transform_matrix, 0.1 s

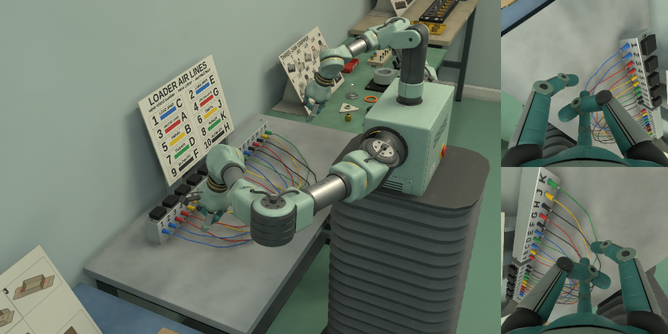R 455 -297 184, 36 0 -93, -93 0 -36, 28, tips 0 28 103, 17 10 147, -16 10 146. L 454 398 184, 36 0 -93, 93 -1 36, 29, tips 0 -28 103, 17 -9 147, -17 -9 147. Base. Camera -312 1406 1160, 43 -72 -54, -87 -49 -5
right matrix: 0.005 -0.931 0.364 0.455 -1.000 -0.004 0.004 -0.297 -0.002 -0.364 -0.931 0.184; gripper: 0.028; thumb: 0.000 0.028 0.103; index: 0.017 0.010 0.147; middle: -0.016 0.010 0.146
left matrix: 0.004 0.933 0.361 0.454 1.000 -0.006 0.004 0.398 0.006 0.361 -0.933 0.184; gripper: 0.029; thumb: 0.000 -0.028 0.103; index: 0.017 -0.009 0.147; middle: -0.017 -0.009 0.147
base: 0.000 0.000 0.000

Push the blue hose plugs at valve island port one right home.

done
